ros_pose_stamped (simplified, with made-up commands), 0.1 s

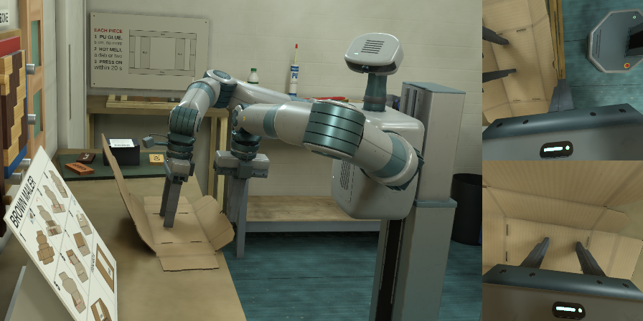R 633 128 16, 15 2 -99, 11 -99 0, 69. L 472 200 48, 10 -10 -99, -99 -12 -8, 0. Base. Camera 674 1583 551, -15 -96 -25, -99 14 6
right_pose: {position: {x: 0.6332, y: 0.1277, z: 0.0163}, orientation: {x: -0.996, y: -0.056, z: -0.074, w: 0.004}}
right_gripper: {position: 0.0695}
left_pose: {position: {x: 0.4717, y: 0.2003, z: 0.0475}, orientation: {x: 0.745, y: -0.663, z: 0.071, w: 0.006}}
left_gripper: {position: 0.0000}
base: {forward: 0.0000, left: 0.0000, turn_left: 0.000}

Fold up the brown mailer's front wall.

right_pose: {position: {x: 0.6316, y: 0.1276, z: 0.0073}, orientation: {x: -0.996, y: -0.058, z: -0.071, w: 0.002}}
right_gripper: {position: 0.0697}
left_pose: {position: {x: 0.4999, y: 0.2048, z: 0.0652}, orientation: {x: 0.742, y: -0.653, z: 0.145, w: 0.037}}
base: {forward: 0.0002, left: -0.0001, turn_left: 0.000}
